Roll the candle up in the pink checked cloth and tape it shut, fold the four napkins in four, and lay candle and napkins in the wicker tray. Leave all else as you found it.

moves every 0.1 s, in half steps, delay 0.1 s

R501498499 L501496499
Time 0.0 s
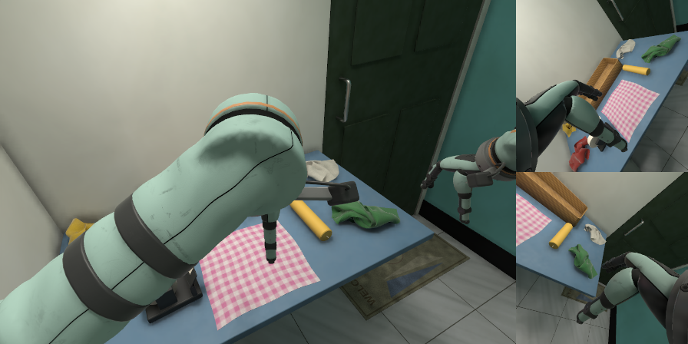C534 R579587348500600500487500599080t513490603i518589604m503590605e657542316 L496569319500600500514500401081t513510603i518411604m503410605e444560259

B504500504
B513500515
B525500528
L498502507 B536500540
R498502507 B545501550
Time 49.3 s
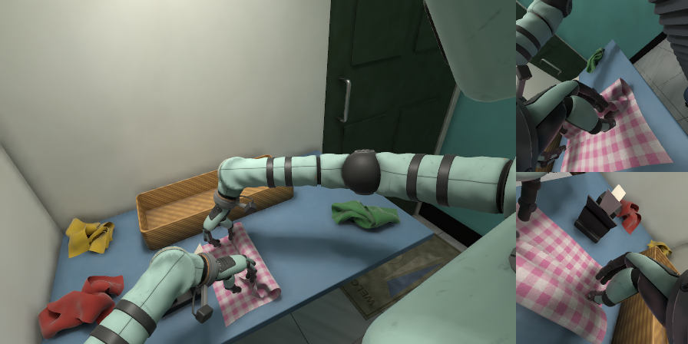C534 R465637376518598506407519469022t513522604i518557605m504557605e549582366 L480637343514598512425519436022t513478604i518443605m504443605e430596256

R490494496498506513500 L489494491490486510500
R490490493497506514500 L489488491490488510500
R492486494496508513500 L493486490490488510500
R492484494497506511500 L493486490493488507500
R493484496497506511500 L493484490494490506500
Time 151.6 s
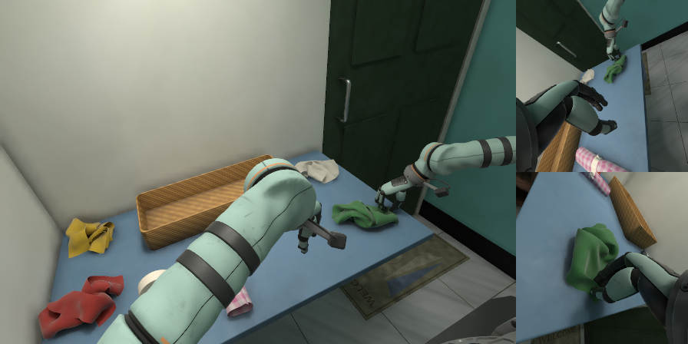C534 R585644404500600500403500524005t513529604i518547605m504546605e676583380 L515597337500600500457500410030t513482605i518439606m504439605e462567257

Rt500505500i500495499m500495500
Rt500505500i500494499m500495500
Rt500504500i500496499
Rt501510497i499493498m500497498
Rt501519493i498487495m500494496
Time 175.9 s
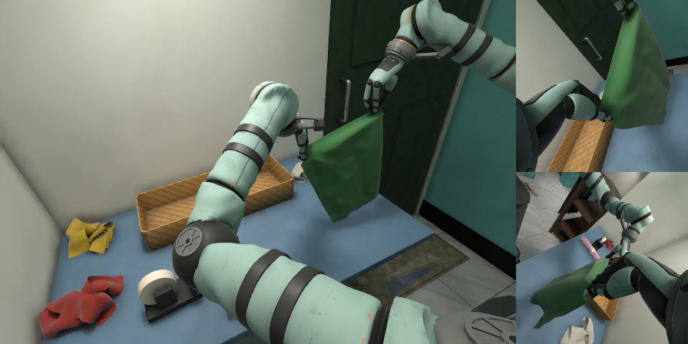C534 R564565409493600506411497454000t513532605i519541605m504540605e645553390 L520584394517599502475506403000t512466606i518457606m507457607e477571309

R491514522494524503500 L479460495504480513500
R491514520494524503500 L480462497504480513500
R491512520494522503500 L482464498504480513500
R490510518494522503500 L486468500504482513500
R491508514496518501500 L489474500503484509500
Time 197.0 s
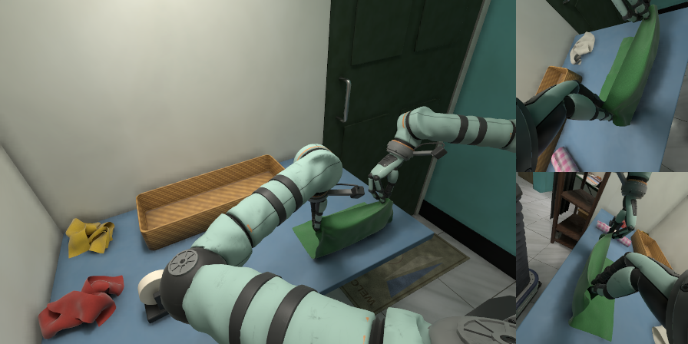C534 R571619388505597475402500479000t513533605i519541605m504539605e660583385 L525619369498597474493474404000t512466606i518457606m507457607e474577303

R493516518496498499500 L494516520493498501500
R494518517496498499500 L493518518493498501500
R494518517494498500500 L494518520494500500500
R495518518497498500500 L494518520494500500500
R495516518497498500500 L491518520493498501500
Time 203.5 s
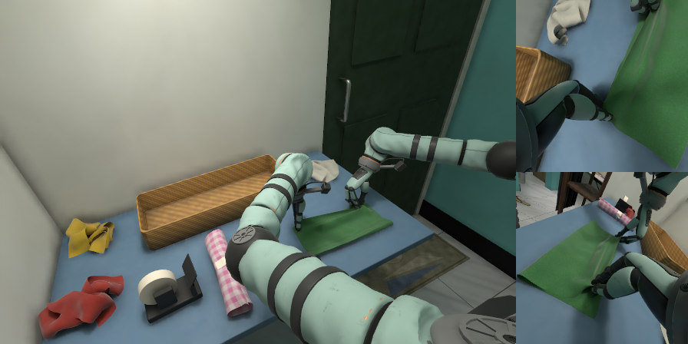C534 R564643409507597477405500469000t513533605i519541605m504540605e639592383 L517642391499590456497456410000t512466606i518457606m507457607e491586320

Rt502519492i498488494m500495497 Lt503476491i498515493m497510495
R503498497t501506497i499501499m499506500 Lt502489496i499505497m497502497
R506498500503498500500t500490499i500514501m499514500 L499496499503500500500t501504498i500494499m497493498
R508496500504498501500t500484500i502519500m499518500 Lt501510499i500487501m499488500
R507496499504498501500t500482500i501518499m500516500 L500496500t502512498i500489499m499489499
R507496499504498501500t500489500i500511499m500512500 L500496500t501509500i500493500m500494500
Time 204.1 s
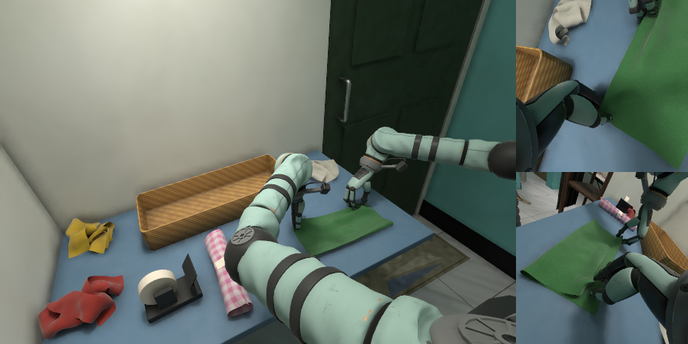C534 R565643409507598479405500468018t513524604i518556606m503554605e640592383 L516642391498590457497457410008t512470604i518449606m504449606e491586319

R507496499503498500500t500496500i500503499m500506500 L500496500t500504500m500499499
R507498499503498500500 L499496501i499500500m500501500
R508498500504498501500i500499500 Lt500499500i500501500
R508496500504498501500 L499496499503500500500t500499500
hold
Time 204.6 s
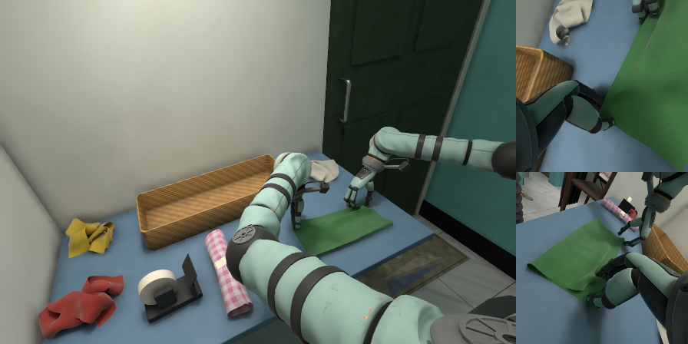C534 R567643410506598483406500466033t513517604i518562605m503562605e642593383 L516642392499590457497457410017t513475604i518446605m503446605e491586320

R503496497501500501500
R501498499
hold
hold
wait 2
R503490497503498500500 L496492507506500500500
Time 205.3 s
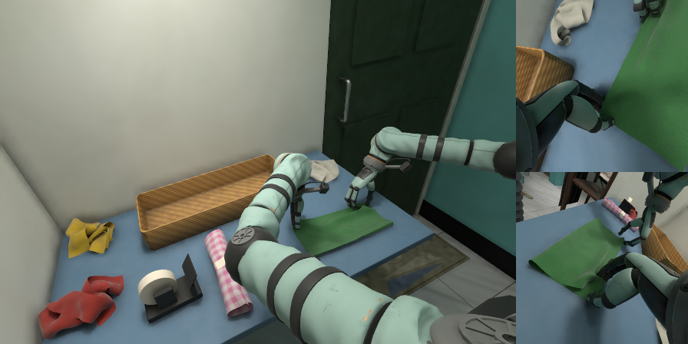C534 R567643410506598484406500466032t513517604i518562605m503562605e643593383 L516642392499591458497458409016t513475604i518446605m503446605e491586319

R507484499504498501500 L488488514511500500500
R508476500506498503500 L484480510517500500500
R510468499508498503500 L484474501521502499500
R509458494508498503500e521478507 L480466494523506498500
R510454493508500503500 L479458487524508499500
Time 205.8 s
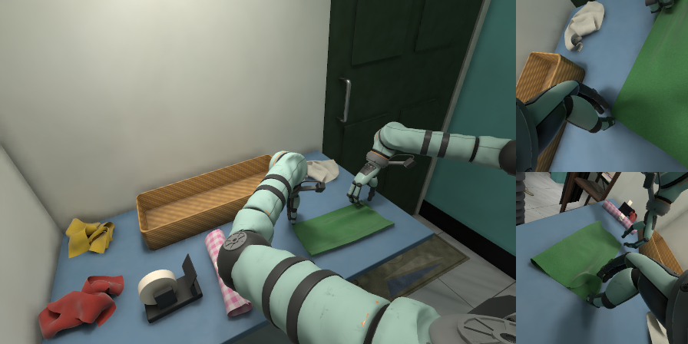C534 R569639411504599488407500464032t513517604i518562605m503562605e647591384 L513638395498595469496469405016t513475604i518446605m503446605e487586316

R509458492508500503500 L479458484521506499500
R507466493506500503500 L478460483517506497500
R507468493504500501500 L478464483511506497500
R509470494504500501500 L479466481510506499500
R509472494 L482464476510504499500
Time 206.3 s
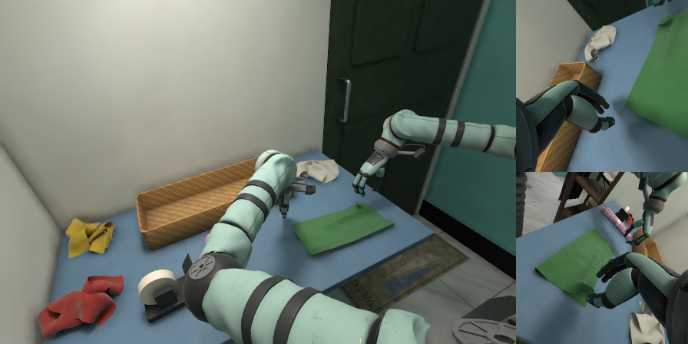C534 R571629409502600496407500464032t513517604i518562605m503562605e654586385 L506628391498599487490487401016t513475604i518446605m503446605e478584305

R507474493503500500500 L481464471510504499500
R506474492504500501500 L481466469509504497500
R507476493 L482468467507504499500
R507480493501500501500 L482468464507504499500
R507482493 L482470462504504499500
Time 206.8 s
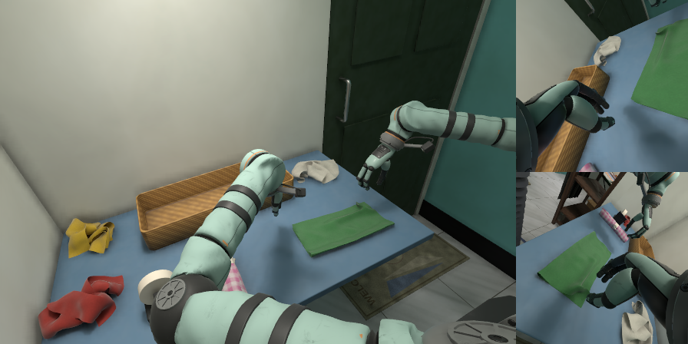C534 R573622408501600499406500465032t513517604i518562605m503562605e658583386 L501619384499600497485496401016t513475604i518446605m503446605e471581294

R506484494501500501500 L484472460501504499500
R504488493 L485474462501502499500
R504492493 L488478470
L492484477
L496492487
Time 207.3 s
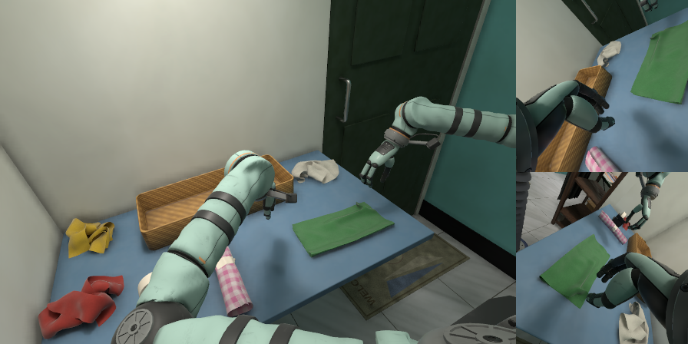C534 R574619407500600500406500465032t513517604i518562605m503562605e660582386 L497612375500600500483500401016t513475604i518446605m503446605e466576284

L500496494
hold
hold
R494498491t500497500i500504500m500504500
R487500487t500496500
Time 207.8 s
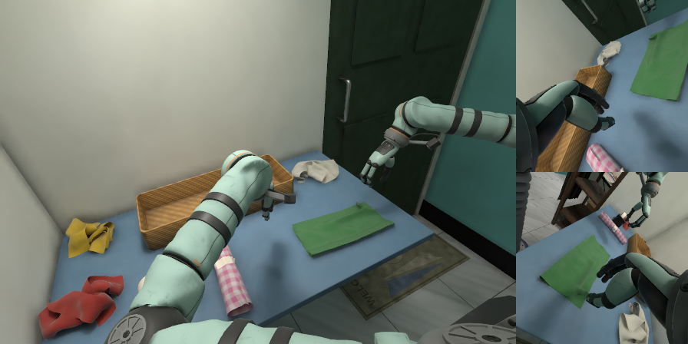C534 R574619407500600500406500465033t513517604i518562605m503562605e660582386 L496612373500600499483499401016t513475604i518446605m503446605e465575282

R479504484
R473506481t500498500
R472510480
R471512478
R471512478
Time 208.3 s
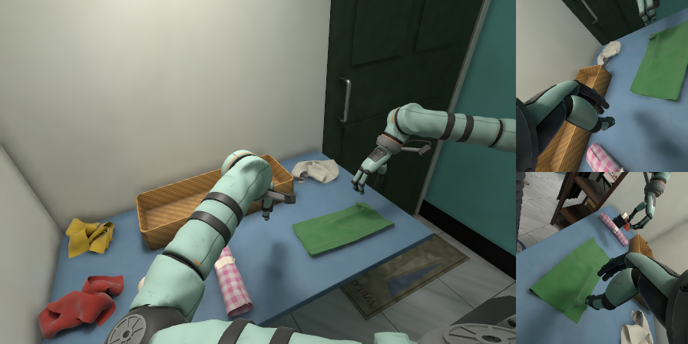C534 R567622402500600499407500464040t512513604i518566605m503566605e656583386 L496612373500600499483499401016t513475604i518446605m503446605e465575282

R471514478
R472516480
R473516481
R473516481
R473516481
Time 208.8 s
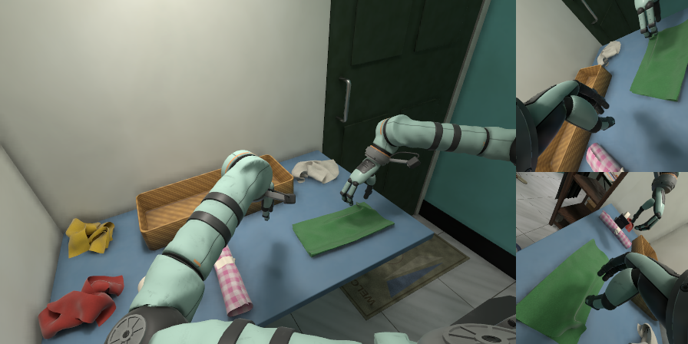C534 R558627397500600499407500464040t512513604i518566605m503566605e649587386 L496612373500600499483499401016t513475604i518446605m503446605e465575282

R475518480
R475522480
R473524481
R478524483
R482526487
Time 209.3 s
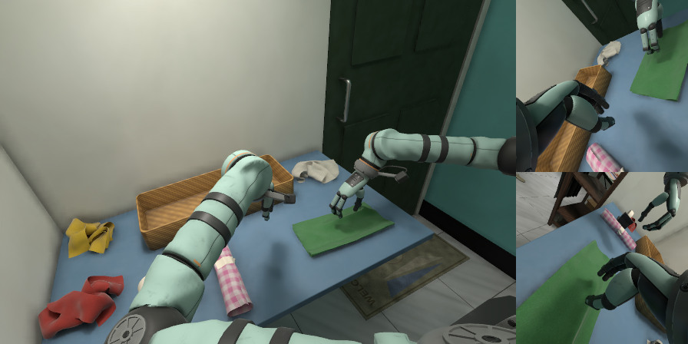C534 R551634392500600499407500464040t512513604i518566605m503566605e642591384 L496612373500600499483499401016t513475604i518446605m503446605e465575282

R487528490
R493530493
R496530496
R499524496
R500516497
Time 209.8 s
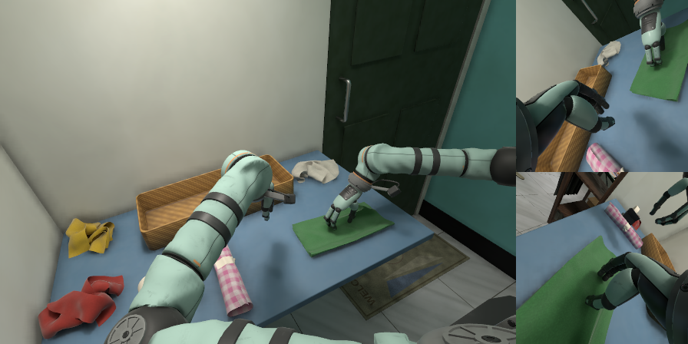C534 R547643390500600499407500464040t512513604i518566605m503566605e639596382 L496612373500600499483499401016t513475604i518446605m503446605e465575282

R501506499
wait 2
Rt500503500i500498500m500498500
Rt500505500i500495500m500496500
hold
Rt500505500i500496500m500496500
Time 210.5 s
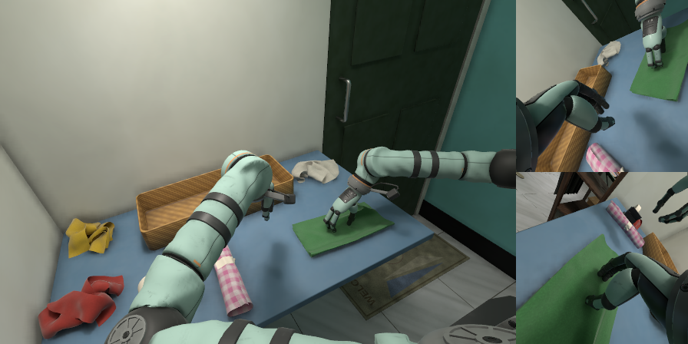C534 R547644390500600500407500465038t512513604i518564605m503564605e638597381 L496612373500600499483499401016t513475604i518446605m503446605e465576282

Rt500505500i500496500m500496500
Ri500496500m500496500
Rt500504500m500496500
Rt500505500i500496500m500496500
Ri500496500m500496500
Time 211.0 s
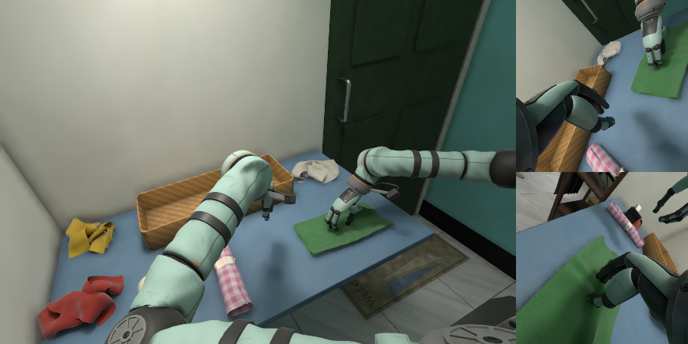C534 R547644390500600500407500465028t512517605i518558605m503558605e638597381 L496612373500600499483499401016t513475604i518446605m503446605e465576282

Rt500505500m500496500
Rt500506500i500496500m500496500
Ri500496501m500496501
R501502499t501506499i500496500m500496500
Rt501506500i500495500m500495500
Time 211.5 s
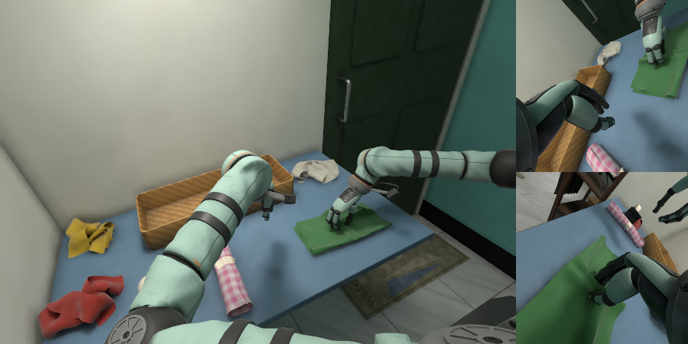C534 R547644390500600500407500465019t512521605i518553605m503552605e638597381 L496612373500600499483499401016t513475604i518446605m503446605e465576282

Rt500506500i500493500m500494500
Rt500505500
Rt500506500i500493500m500495500
Rt500507500i500493499m500494500
Rt500506499i500492498m500494499
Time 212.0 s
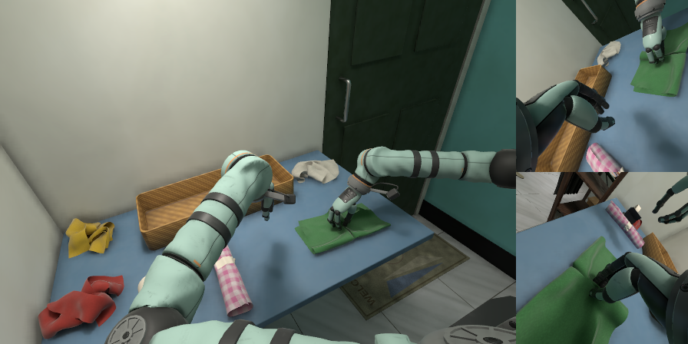C534 R547644390500600500407500465007t512526605i518546606m503546606e638597381 L496612373500600499483499401016t513475604i518446605m503446605e465576282

Rt500503499m500493499
Rt501510497i499495498m500497498
Rt502517494i498491496m500496497
Rt502525491i498487494m501494496
Rt503525490i498486493
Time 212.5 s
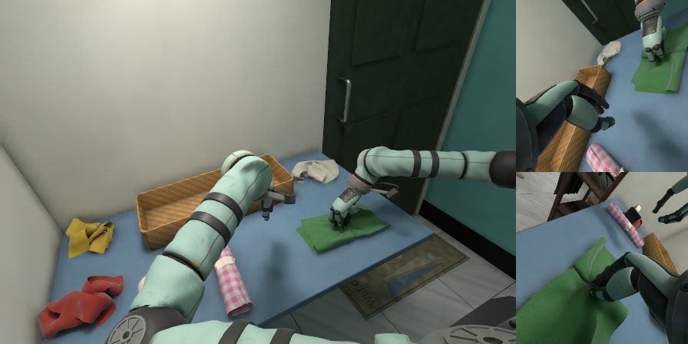C534 R547644390500600500407500465000t512529605i517541605m503541605e638597381 L496612373500600499483499401016t513475604i518446605m503446605e465576282

hold
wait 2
R503496500
R503488500
R501476499i497486494
R503468497
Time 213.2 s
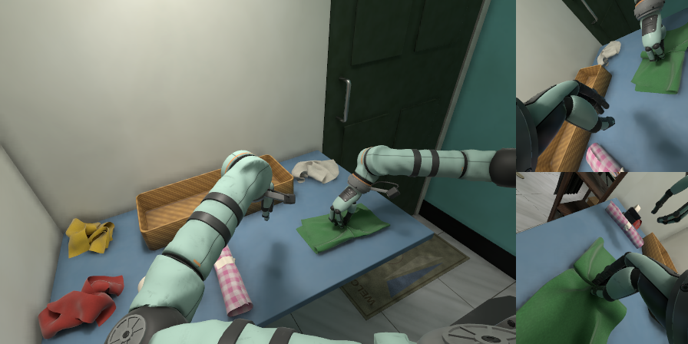C534 R547642390500600500407500465000t513529605i519541605m504542605e638596382 L496612373500600499483499401016t513475604i518446605m503446605e465576282

R503464497
R503464497t502525490m500493496
R501464499
R500464500
R501464499
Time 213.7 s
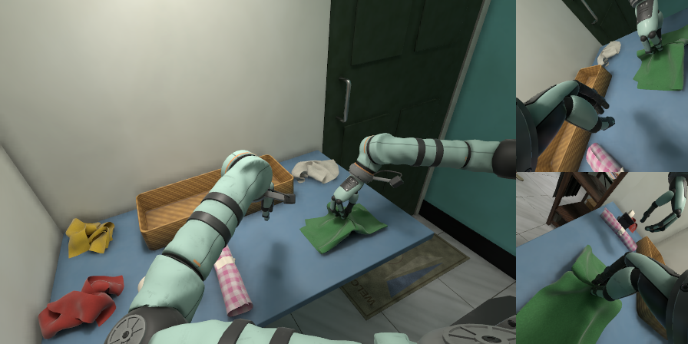C534 R547633390500600500406500465000t513529605i519540605m504541605e639592384 L496612373500600499483499401016t513475604i518446605m503446605e465575282

R503464497
R503464497
R501464496
R502464493
R502464493
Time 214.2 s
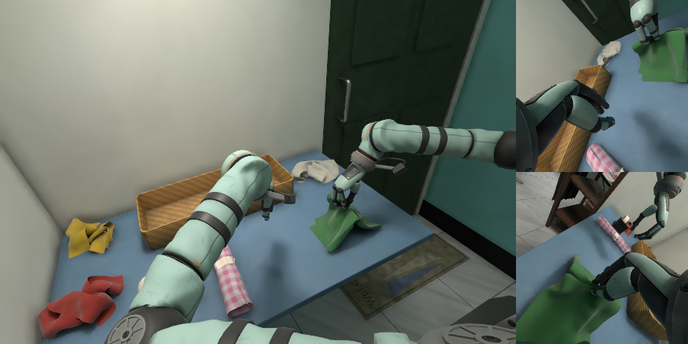C534 R547624390500600500406500465000t513529605i519540605m504541605e639586386 L496612373500600499483499401016t513475604i518446605m503446605e465575282

R502464493
R502466490
R502466490
R502464490500498500500
R503466489
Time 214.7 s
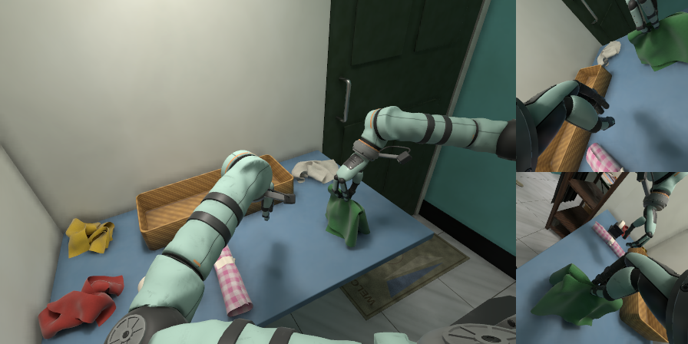C534 R547615387500600500407500464000t513529605i519540605m504541605e639581387 L496612373500600499483499401016t513475604i518446605m503446605e465575282

R503466486500498500500
R504468485500496500500
R503470486500496500500
R503476489
R504482490500498500500
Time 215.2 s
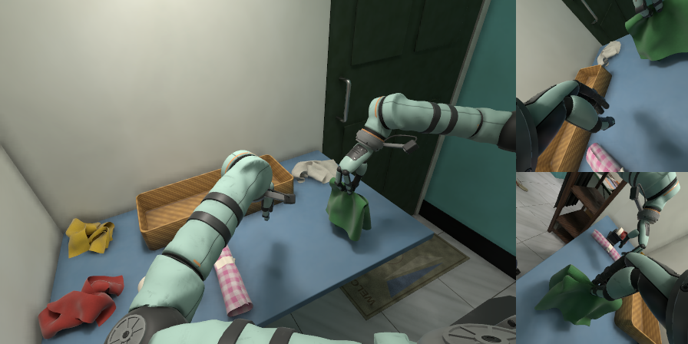C534 R547607384500600500408500462000t513529605i519540605m504541605e639576388 L496612373500600499483499401016t513475604i518446605m503446605e465575282

hold
hold
hold
hold
hold
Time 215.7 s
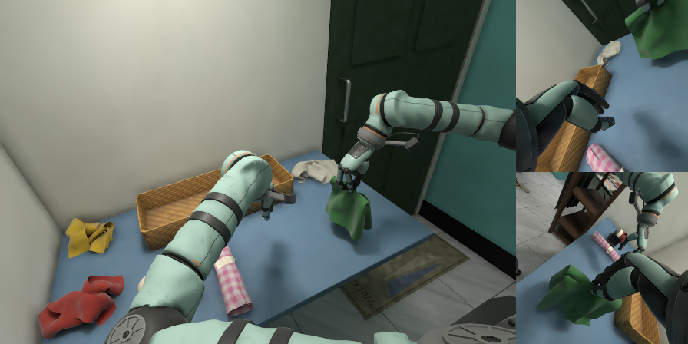C534 R548605383500600500408500461000t513529605i519540605m504541605e639575389 L496612373500600499483499401016t513475604i518446605m503446605e465575282

hold
hold
hold
hold
hold
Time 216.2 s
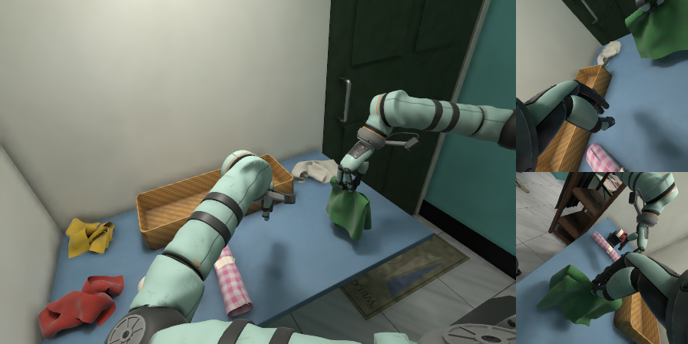C534 R547605383500600500408500461000t513529605i519540605m504541605e639575389 L496612373500600499483499401016t513475604i518446605m503446605e465575282

hold
hold
hold
hold
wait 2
L507496504503504497500t500502500i500498500m500498500
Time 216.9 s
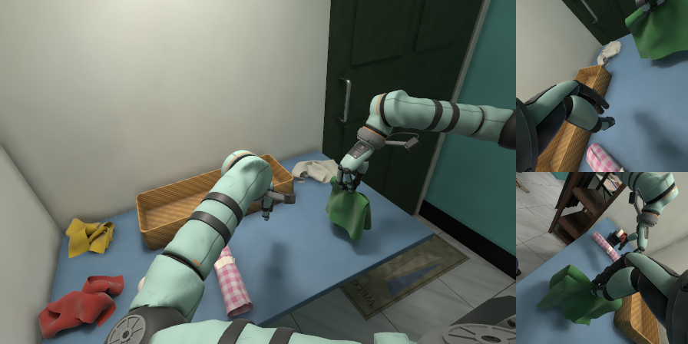C534 R547605383500600500408500461000t513529605i519540605m504541605e639575388 L496612373500600499483499401016t513475604i518446605m503446605e465575282

L513498513503508494500t500506500i500494500m500494500
L517500520503510492500
L522500523504514490500
L526502524503516489500
L526502527503516489500
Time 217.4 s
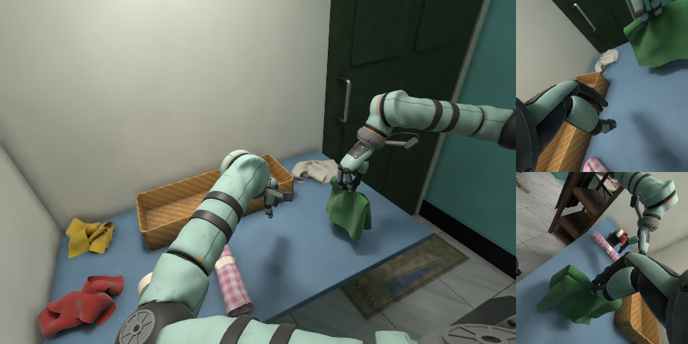C534 R547605383500600500408500461000t513529605i519540605m504541605e639575388 L499612377506600502475503403027t512480604i518441605m503441605e467578285

L528502526504518487500
L529502525503518486500
L529504525502518487500
L528504523502518487500
L529504522502518487500
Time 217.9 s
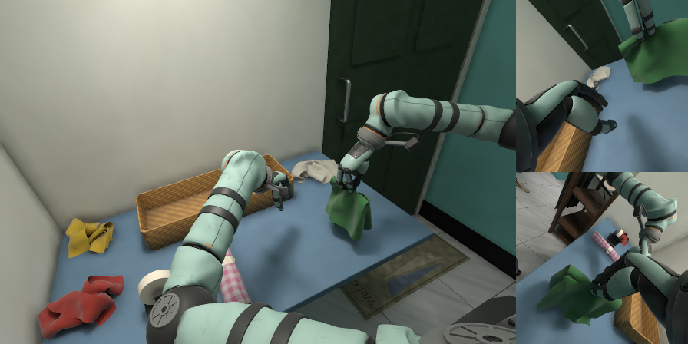C534 R547605383500600500408500461000t513529605i519540605m504541605e639575389 L507614385519598501459509409028t512481604i518441605m503440605e471584294

L531504520502520487500
L532506519500520486500
L535506519500520486500
L535506519499522487500
L534506520499524487500
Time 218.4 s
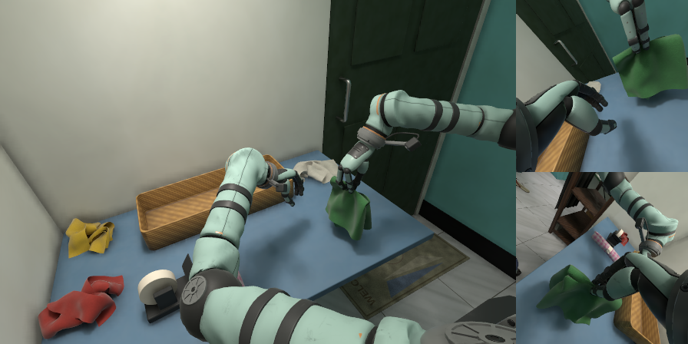C534 R548605383500600500408500461000t513529605i519540605m504541605e639575389 L516616391532595497444516419028t512481604i518441605m503440605e478589303

L535508519497524486500
L535508519497522486500
L532510516497518489500
L531510512497516489500
L530514505496514490500
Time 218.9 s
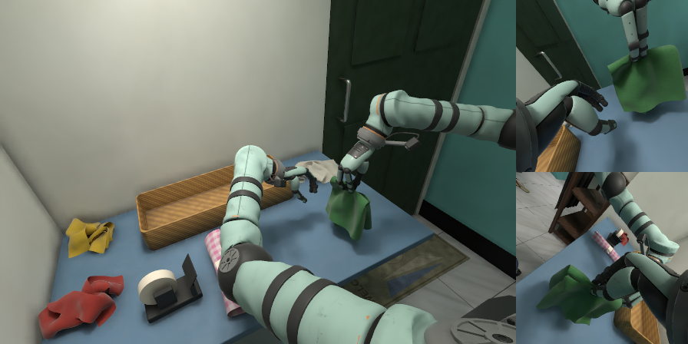C534 R548605383500600500408500461000t513529605i519540605m504541605e639575389 L525619397542590486430522432028t512481604i518441605m503440605e489590316

L530516499496510493500
L528518489497506494500
L524520479497506494500
L520520475496506496500
L517518475496504496500
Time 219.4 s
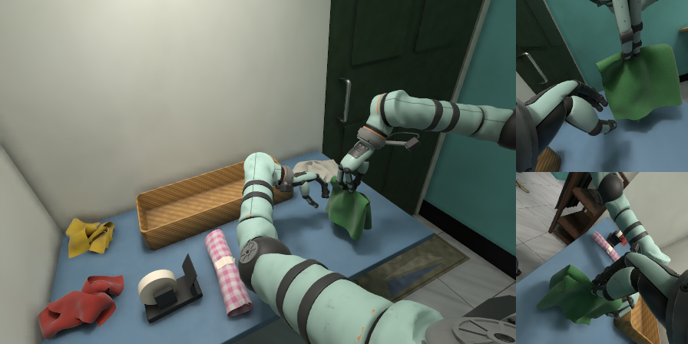C534 R548605383500600500408500461000t513529605i519540605m504541605e639575389 L533625396548585479426526438028t512481604i518441605m503440605e496593320

L512514478497502497500
L507508482499502499500
hold
L501498496
hold
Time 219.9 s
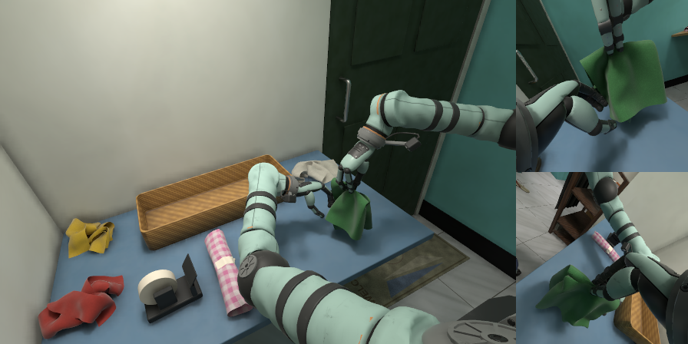C534 R548605383500600500408500461000t513529605i519540605m504541605e639575389 L536629391549584476425526439028t512481604i518441605m503440605e495597317

hold
hold
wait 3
L499492504499498501500t500503500i500497500m500497500
R503496497 L493488510
R503494497500496500500 L487484515496496501500
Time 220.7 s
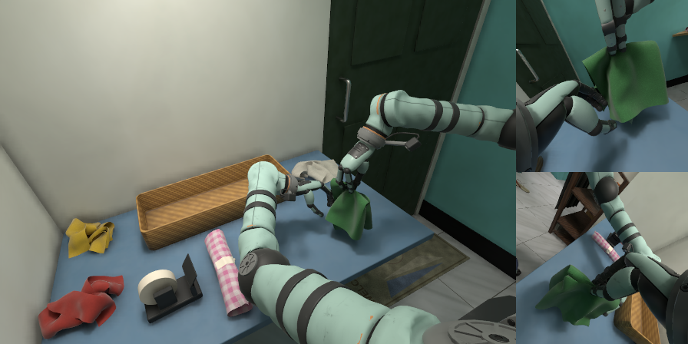C534 R548605383500600500408500461000t513529605i519540605m504541605e639575389 L535628392549584475425525439030t512482604i518439605m503439605e495596317

R503492497500494500500 L484480518493492501500
R504492496500492500500 L483478514492490500500
R507490496501490501500 L480480508490488498500
R509486494503484500500 L479482504489486497500
R507484493504478501500 L476482501486484494500
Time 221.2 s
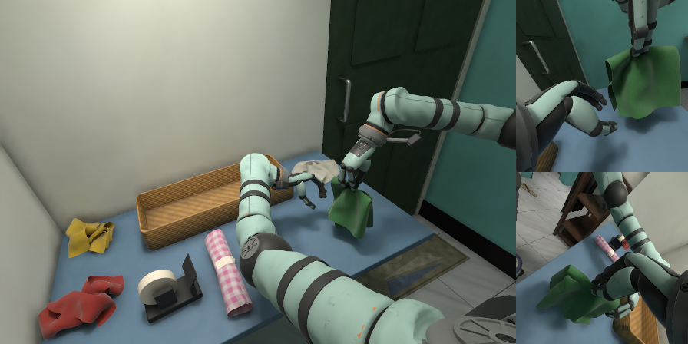C534 R549604383500600501411500454000t513529605i519540605m504541605e639575389 L530624396552581473431521430033t512483604i518438605m503438605e496591321

R507482493506476503500 L473484498485484493500
R510482493506474503500 L473484495485482493500
R510482493504474504500 L477484494485484490500
R510480493504474504500 L480484491486486488500
R511482495504474504500 L483482488487486490500
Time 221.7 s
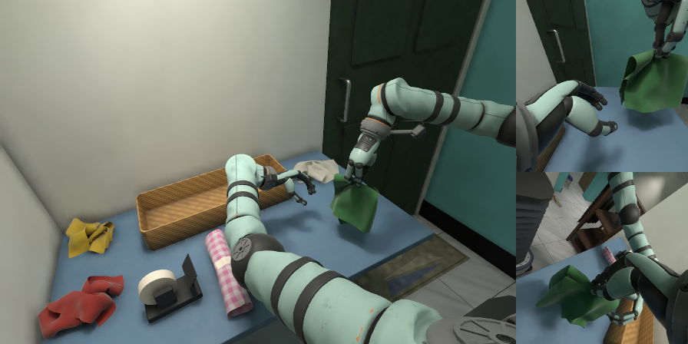C534 R551599382496600505425500434000t513530605i519540605m504541605e638573389 L523620396563572470444514418033t512483604i518438605m503438605e493589319

R510482493504476504500 L485482487489486491500e493510487
R511482492504478504500 L486484486490488490500e493512487
R511482492506478506500 L489484486490490490500
R511482495506478506500 L490484484490490490500
R511482495504480504500 L492482483493490490500
